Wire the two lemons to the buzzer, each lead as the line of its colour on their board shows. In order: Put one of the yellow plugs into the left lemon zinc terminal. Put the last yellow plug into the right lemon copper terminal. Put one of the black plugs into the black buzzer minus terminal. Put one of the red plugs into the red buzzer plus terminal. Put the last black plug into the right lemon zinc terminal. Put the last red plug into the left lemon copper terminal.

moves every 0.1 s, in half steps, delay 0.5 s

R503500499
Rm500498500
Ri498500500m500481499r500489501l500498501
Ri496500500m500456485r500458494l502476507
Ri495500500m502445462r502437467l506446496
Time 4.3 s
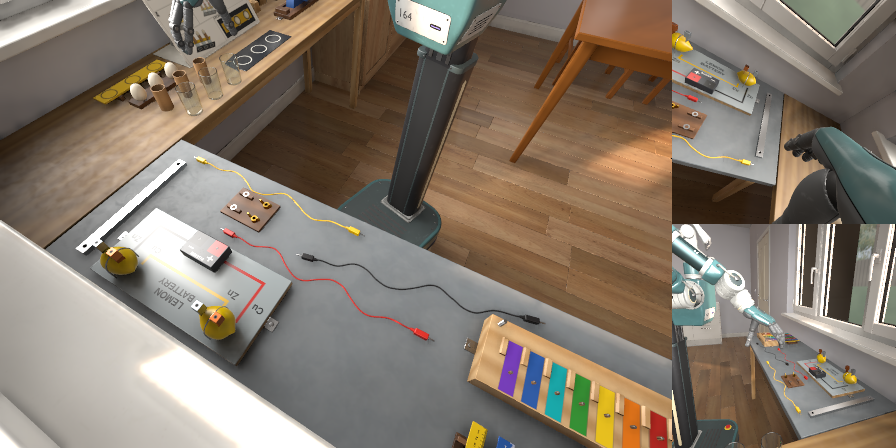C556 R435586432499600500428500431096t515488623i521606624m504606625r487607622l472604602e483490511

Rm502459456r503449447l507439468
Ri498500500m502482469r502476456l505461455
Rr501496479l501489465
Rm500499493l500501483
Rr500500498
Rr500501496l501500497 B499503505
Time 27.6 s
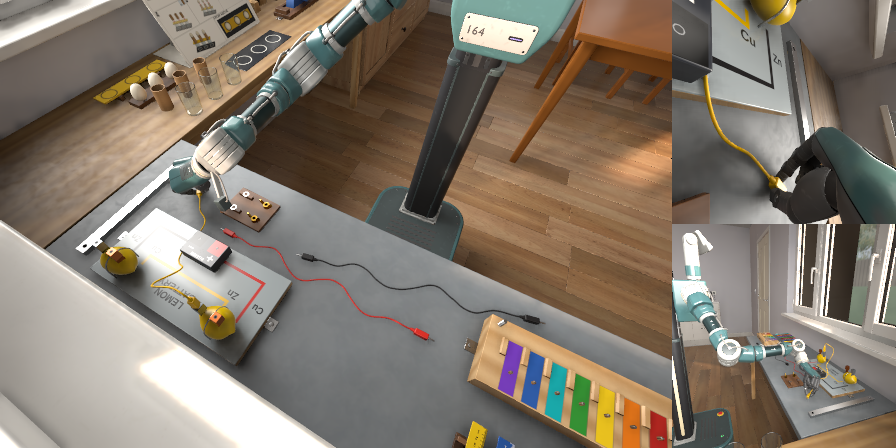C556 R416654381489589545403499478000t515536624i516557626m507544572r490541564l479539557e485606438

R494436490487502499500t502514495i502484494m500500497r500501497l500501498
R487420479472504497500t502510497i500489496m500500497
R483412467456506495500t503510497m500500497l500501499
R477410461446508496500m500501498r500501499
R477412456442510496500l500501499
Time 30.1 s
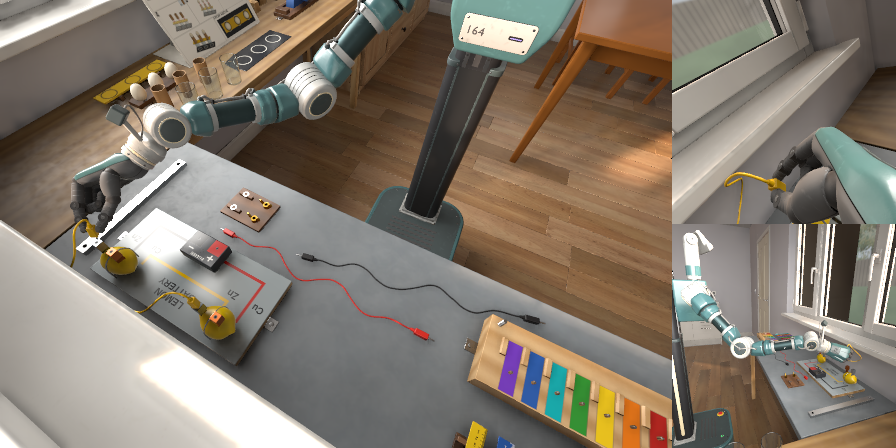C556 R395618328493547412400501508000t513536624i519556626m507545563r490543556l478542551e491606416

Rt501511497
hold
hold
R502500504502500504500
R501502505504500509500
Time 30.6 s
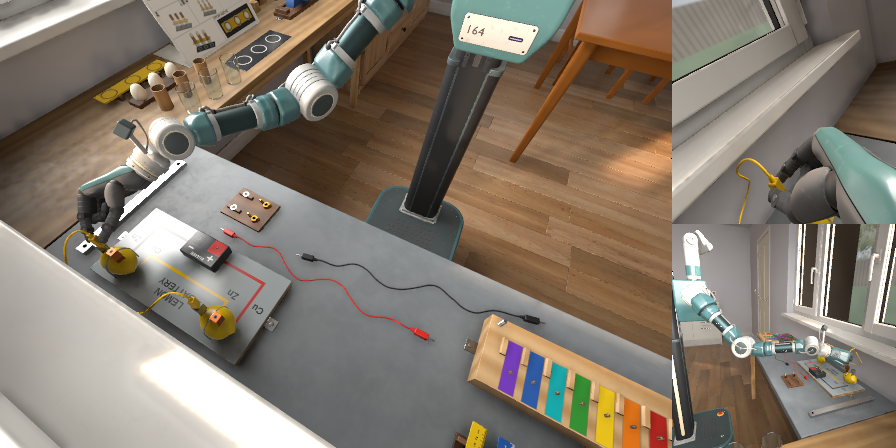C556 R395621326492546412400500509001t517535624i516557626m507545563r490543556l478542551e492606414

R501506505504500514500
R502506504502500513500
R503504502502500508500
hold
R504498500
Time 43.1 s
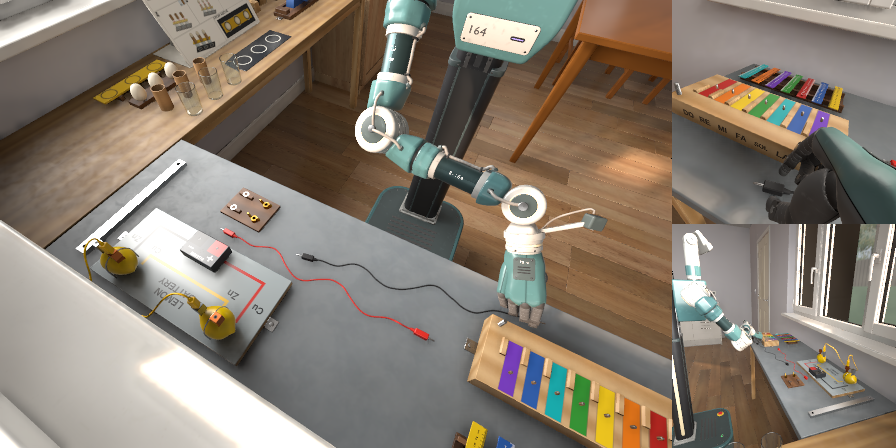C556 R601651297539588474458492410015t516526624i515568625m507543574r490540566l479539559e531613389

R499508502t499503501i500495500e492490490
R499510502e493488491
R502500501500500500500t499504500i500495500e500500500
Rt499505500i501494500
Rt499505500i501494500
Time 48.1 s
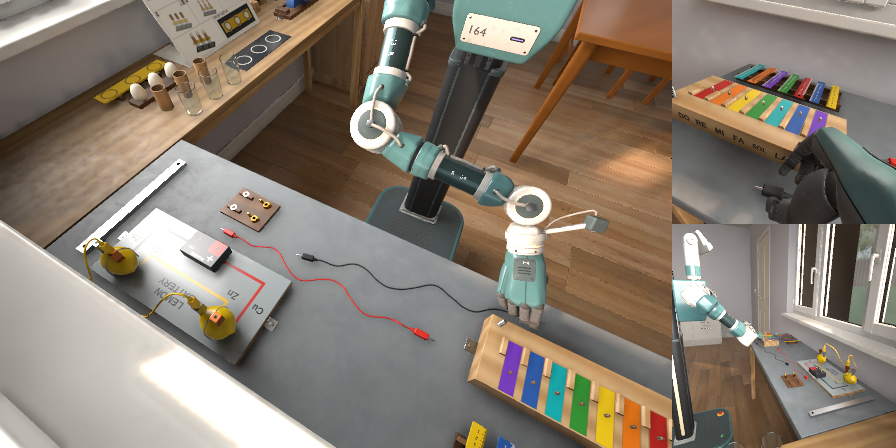C556 R601650297539588473456493411015t515525624i515568626m506543574r490540566l479539560e527607383

R502510501
R502510501
R502510501
R502512501t499505500i500493500
R502500501
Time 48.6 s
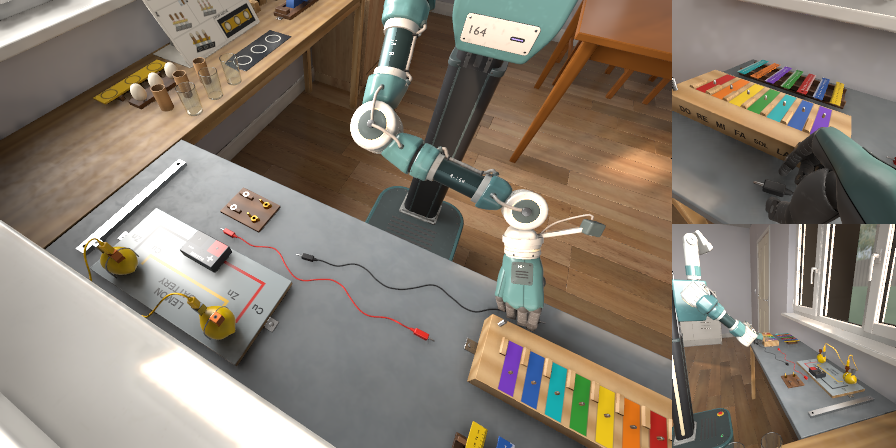C556 R601653297540588475458494410015t515525624i515568626m506543574r490540566l479539560e527607383

Ri500493499
Rt499505500i501493500
Rt500504500i501494500
Rt500505500i501495500
Rt500505500i501493500
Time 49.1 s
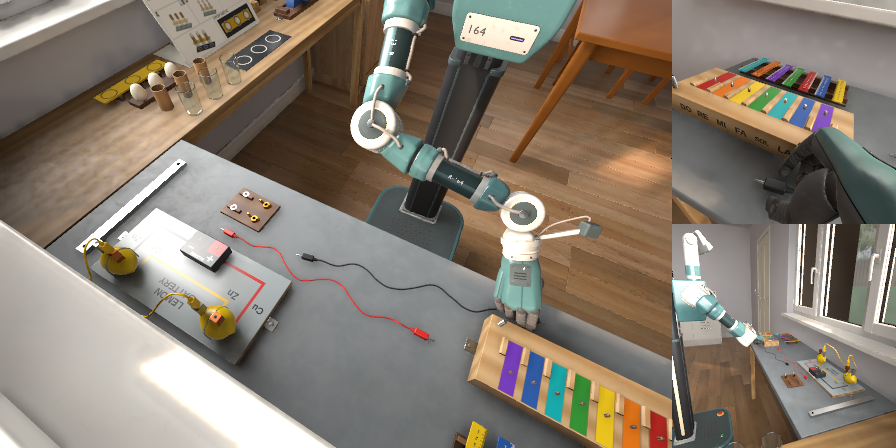C556 R601654297541588476458495409012t516527624i515565626m506543574r490540566l479539560e527607383

Rt500503499i501495499
Rt500508497i501490496m500500498r500500498l500501498
Rt501514495i502485494m500500497r500500497l501500497
Rt500511497i501490496m500500497l501500497
Rt500507498i501495498m500500497r500500497l501500497
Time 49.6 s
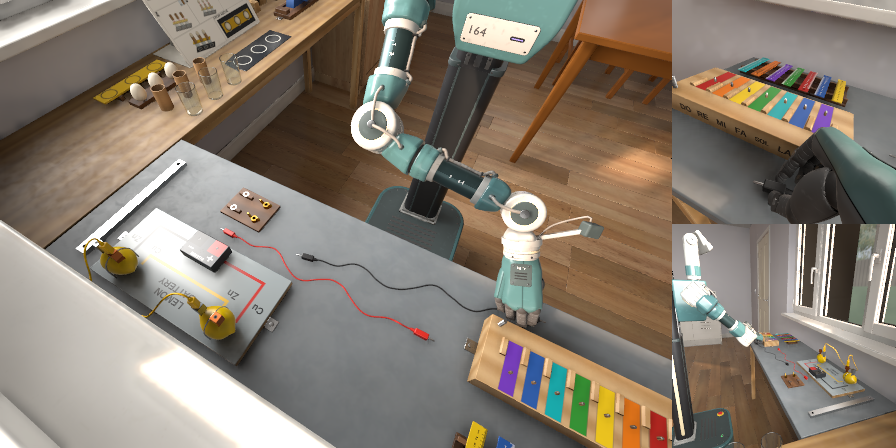C556 R601654297541588476458495409002t515532625i516557626m506543574r490540566l479539560e527607383

Rm500500497r500500497
Ri501494498m500500497r500500497l500500498
Rm500500497r500500497l500500498
hold
Rm500500497r499501499l500501499
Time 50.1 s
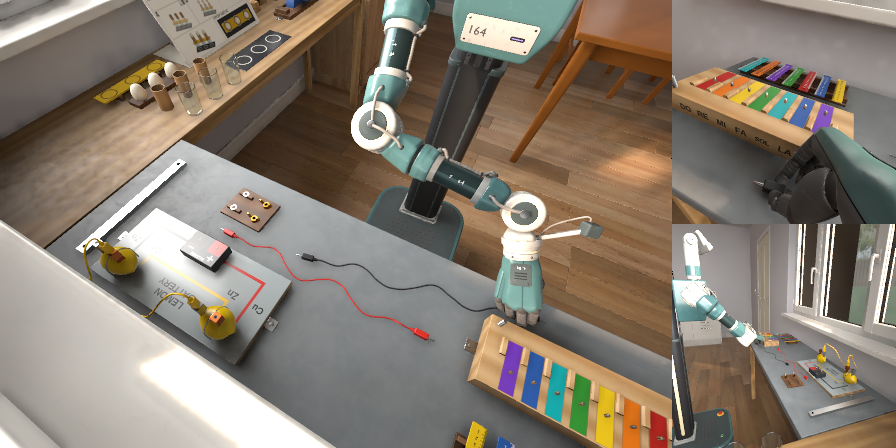C556 R601654297541588476458495409001t516533624i516555626m506543571r490540563l479539557e527607383

hold
R500498500t500508498i501492497m500501498r499502499l500501499
R502488501t500509498i501490497m500501498
R499472502t501510497i502490497r500501498l500501498
R493452508499500502500m500500498r500501498
R481436512501500505500
R462432522503498511500e455470490
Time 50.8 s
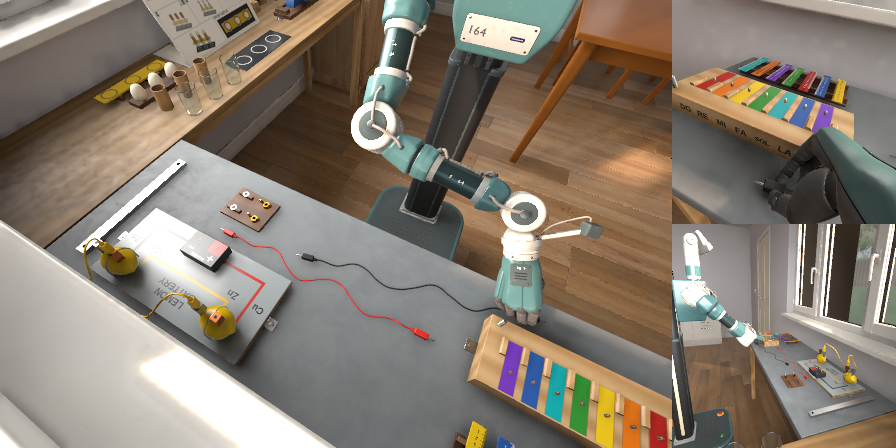C556 R601654297541588476458495409002t516533624i516556626m506544566r490540559l479540553e527607383

R440436532506498517500t501511497i501489496r500501499e441462493
R415450538509498524500t502513496i502486495e431460499
R399462538513498529500t501515495i502484494e429460507
R385476534515498534500t502517494i503483493e426458512
R379482533515498534500t502520493i503481492e425456516
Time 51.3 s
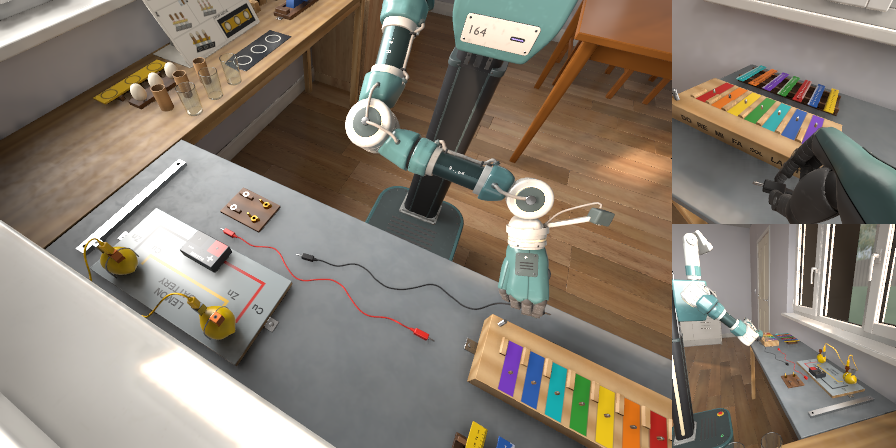C556 R599644298539589477458495410001t515533624i517555626m506545563r490542557l478541551e524605382

R374486533515498534500t503522492i504479490e427456522
R375488531515498534500t503521492e432456525
R376490529514498536500t506520493i497479490e437456528
R379492529514498536500t508517494i500481492l500501499e441458530
R379492529514498536500t507512496i501488495e444458532
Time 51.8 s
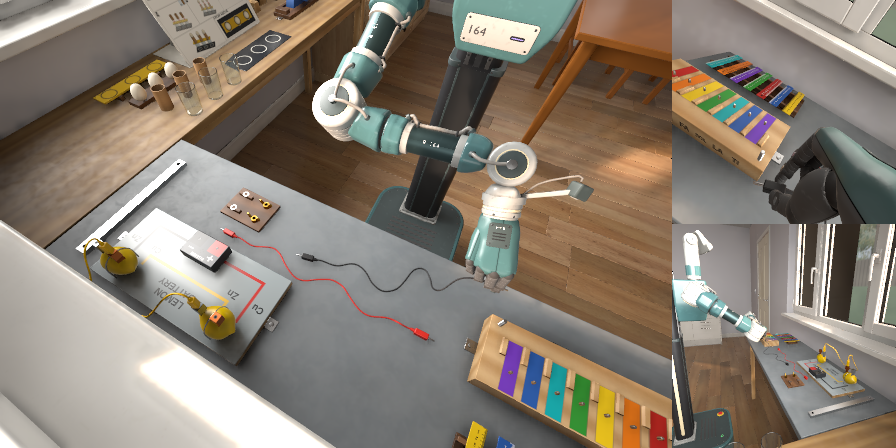C556 R574634307518597485461493408001t515534624i517555626m506545563r490543556l478541551e508596383

R377492528515498534500t505509497i499491496e446460536
R377494528515498534500i496490496e452464539
R377496528515498534500i500490496e455464541
R377496528514498536500i501491497e458462540
R375494527514498536500
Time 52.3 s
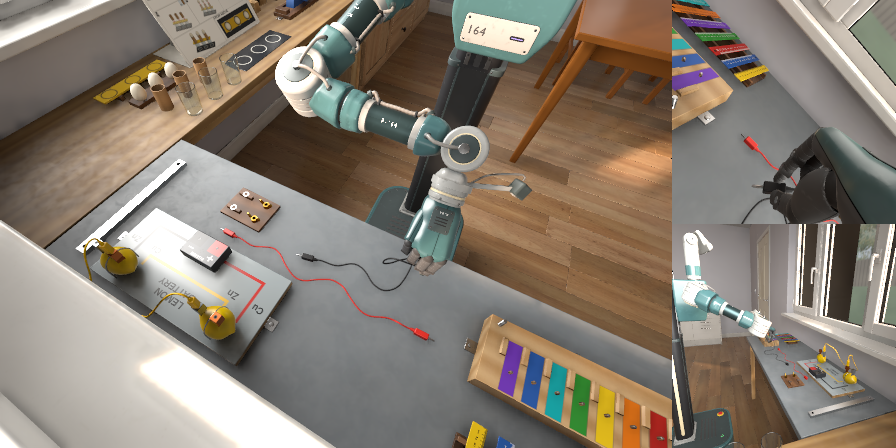C556 R539631315485599498465492407000t515534624i522554626m506545563r490543556l478542551e488583391

R377498528513498533500
R377498528513498533500
R377498528512498535500t500511497i502489496e473476542
R375498527514498536500t500509498i502490497e475472539
R375502527515498534500e478480541
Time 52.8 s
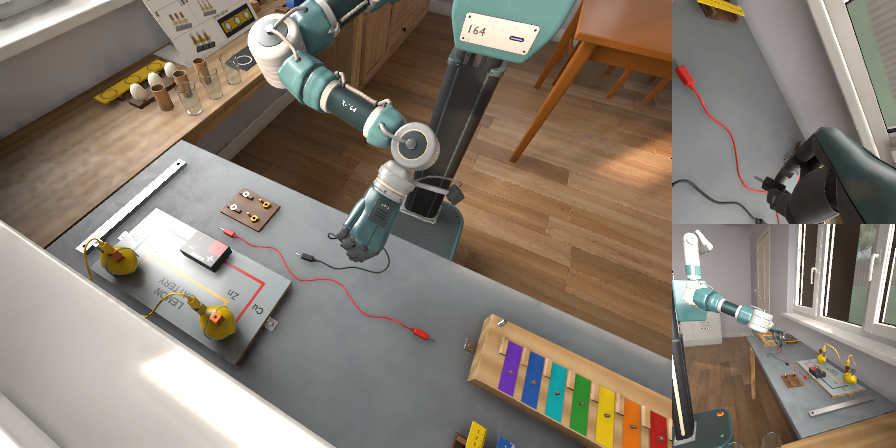C556 R509630322460591508468494405001t518533624i516555626m506545563r490543556l478542550e479576399

R374502528513498533500t500510497e482484538
R376504529512498535500t500511497i502489496e485490538
R376504529512498535500t500510497i501490496e487490534
R383508526512498530500t500511497i501488496e490494529
R390510526509498524500t500510497i501490496e492496525
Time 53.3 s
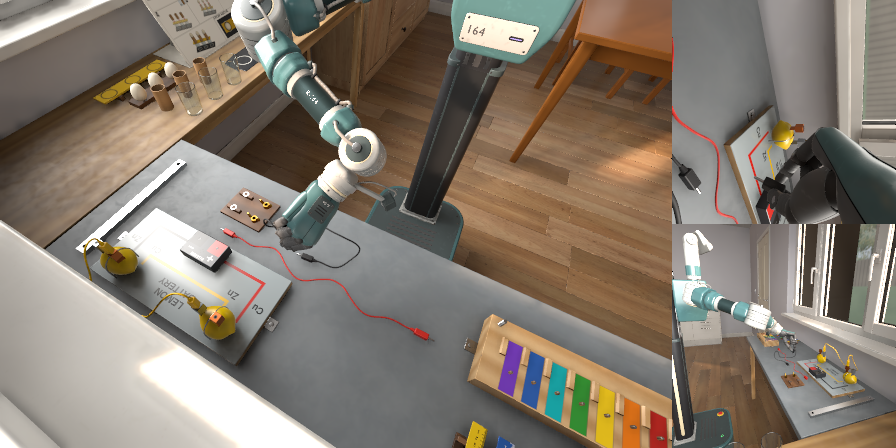C556 R477629328435574516471496404001t517533624i516556626m506545563r490543556l478542550e471569410

R411516522505498515500t500511497i502489496e495502520
R432524518502498508500t500510497i502490496e498506515
R459528511t500511497i502489496
R480526507t500510497i501490496
R495514501
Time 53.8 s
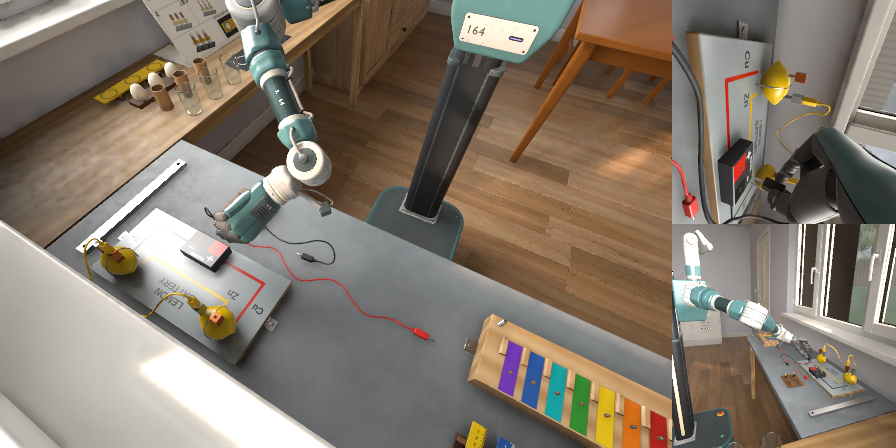C556 R445630335417551522474499404001t517533624i516555626m506545563r490543556l478542550e468566418

hold
hold
R503500502
hold
hold
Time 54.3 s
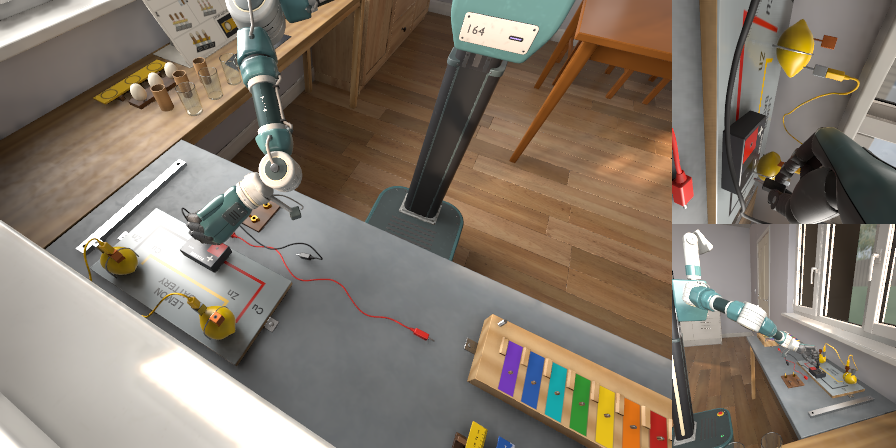C556 R431636338414546522475500403001t516533624i516555625m506545563r490543556l478542550e467568421

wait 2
R503500499501500503500
R503502499501500505500
R503506499501500505500
R501506498502500504500
R501506498
R503506499
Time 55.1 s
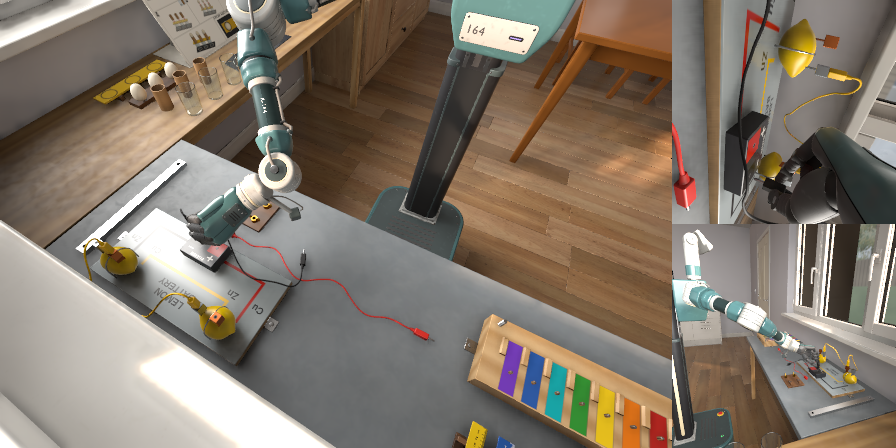C556 R431636338414547522475500403001t516533624i516555625m506545563r490543556l478542550e467568421

R503506502499500502500
R502506501
R502506501
R502508501
hold
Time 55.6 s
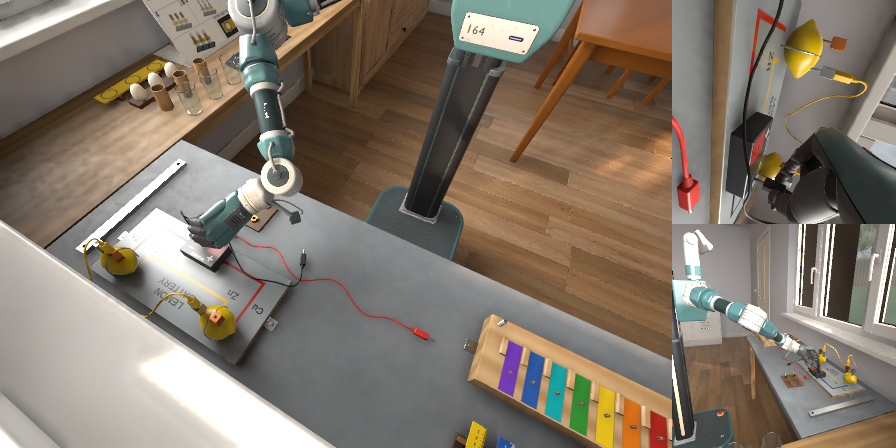C556 R431638338413544523475500403001t516533624i516555625m506545563r490543556l478542550e468569419

Rt501512497i502488496
Rt502514496i503485495
Rt502516495i503483494
R503502502t502518494i503481492
R503504502t503524491i504475488
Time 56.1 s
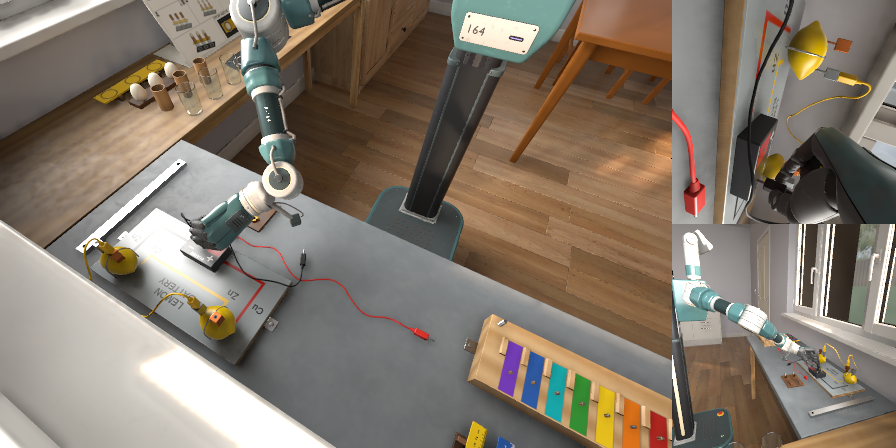C556 R431639338413543523475500403001t515533624i516556625m506545563r490543556l478542550e468570419

R502508504t504529487i506470484
R503512506
R502514508t505531486i507469484
R502514508i506469484
R502518508
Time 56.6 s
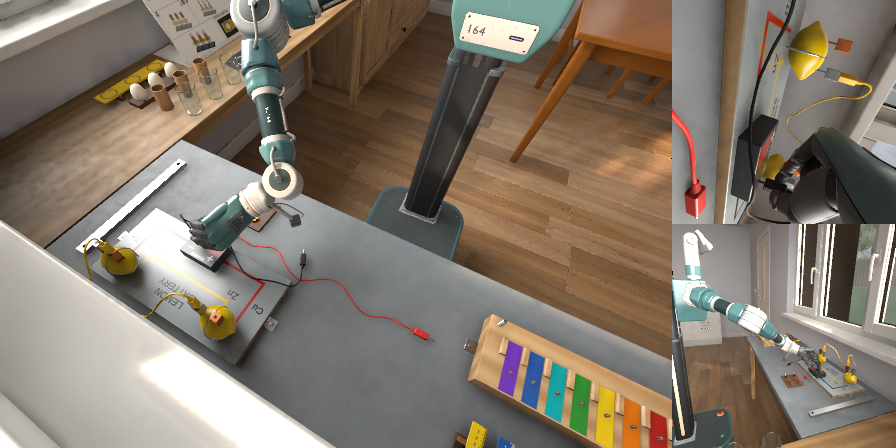C556 R431640338413543523475500403001t515534624i516556626m506545563r490543556l478542550e469571419

R502520508
R501522510t506529487
R498522511
R500524512
R500526512
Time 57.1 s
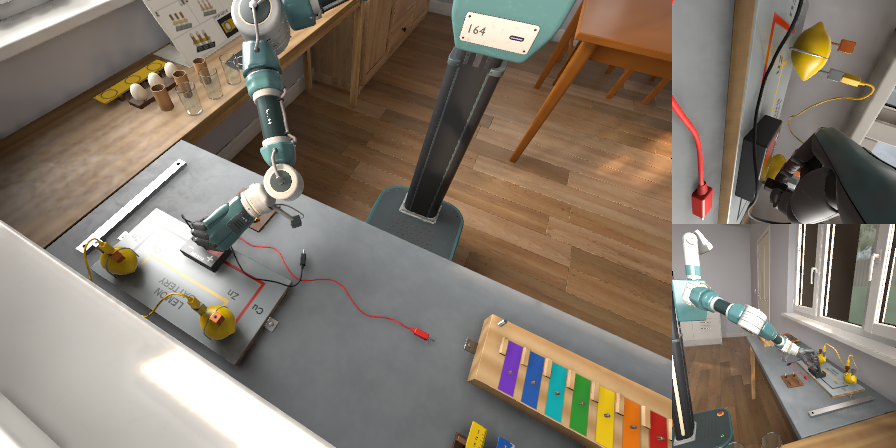C556 R431641338412543522475499403000t514536624i516556626m506545563r490543556l478542550e469572419

R500524512t506528487i507467483
hold
hold
hold
R500508504503500499500t505519493i504477490
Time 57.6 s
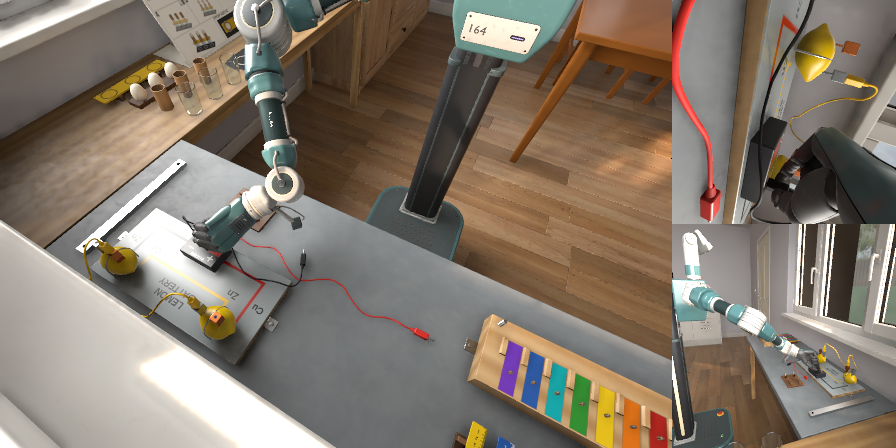C556 R431643338412542522475498403000t513536624i516556626m506545563r490543556l478542550e469573418

R502498501500500500500t501504499i501494499
R503496499t500499500i500501500
Rt500499500i499501500
R513496498t500499499i499502499e501494491
R529492494t500498499i499502499
R554488487t501493500i499508499m500500502r500499502l500499501
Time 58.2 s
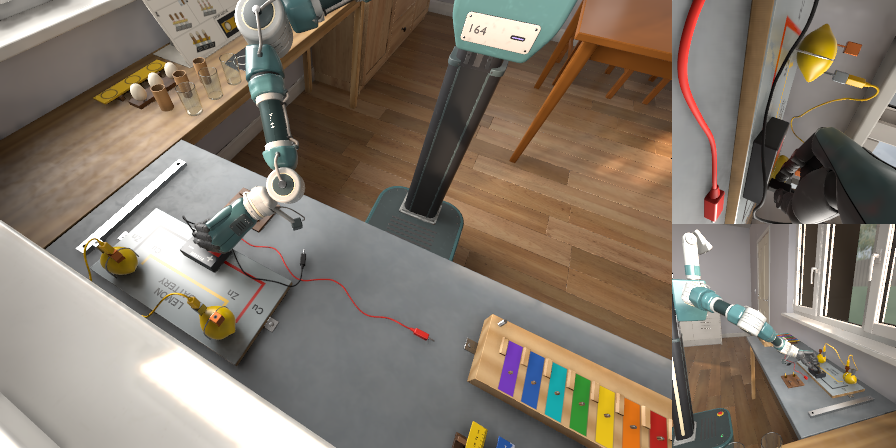C556 R431643338412542522475498403000t511536623i517558627m506545563r490543556l478542550e469573418

R570482483498500499500t503490501i499510499m500497504r500497503l501497503
R580474478496502491500t504493501i500507499m500499507r500498506l500498504
R581466473492504482500t503497501m500500504r500499504l501498506e502490480
R587470466487506467500m500500503e502488480
R600480457483506458500i500499500m500500502r500500502l501500504e506494478
